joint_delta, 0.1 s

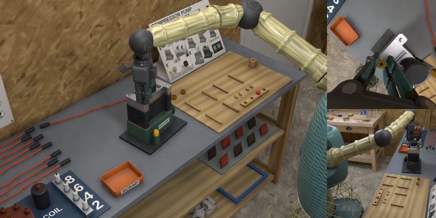R joints 113 13 81 79 -67 -91 -129, 783 116 243, 0 0 -100, 24 -97 0, 22. Torso joints 503. Camera 92 1217 1197, 38 -69 -62, -88 -48 -1

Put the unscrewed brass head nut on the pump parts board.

R503499500498502498501478
